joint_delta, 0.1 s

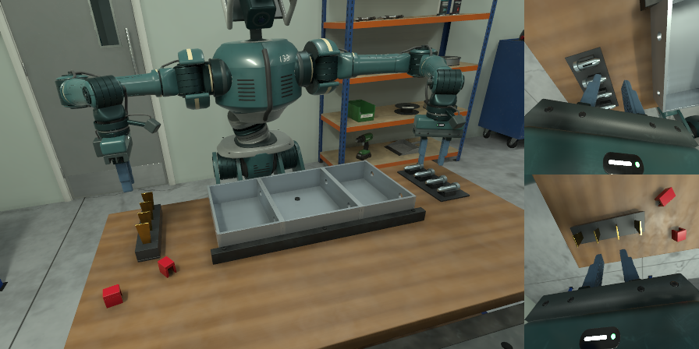R joints 100 83 -93 111 -86 97 -63, 378 -409 160, 0 0 -100, 100 2 0, 30. L joints 92 73 -94 104 -89 88 2, 429 378 110, 1 -1 -100, -49 -87 1, 38. Torso joints 349. Base. Camera 1100 -258 489, -87 20 -44, 25 97 -5

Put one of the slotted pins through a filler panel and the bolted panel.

R499501500499496502507500 L501502498473502502675500 B500500500
